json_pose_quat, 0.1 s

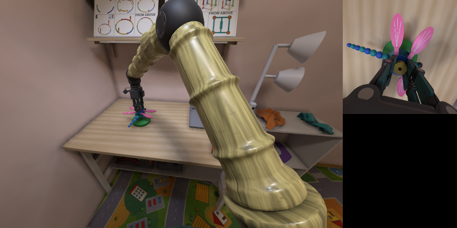R 880 -40 121, 0 0 -100, 85 -52 0, 26. Base. Head -19 33. Camera 134 -28 532, 79 -27 -55, -32 -95 0
{"arm": {"position": [0.880, -0.040, 0.121], "rotation": [0.001, -0.872, -0.490, -0.003], "gripper": 0.026}, "base": [0.000, 0.000, 0.000], "head": [-0.330, 0.580]}

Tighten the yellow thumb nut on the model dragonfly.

{"arm": {"position": [0.879, -0.040, 0.118], "rotation": [0.002, -0.875, -0.484, 0.001], "gripper": 0.001}, "head": [-0.328, 0.580]}
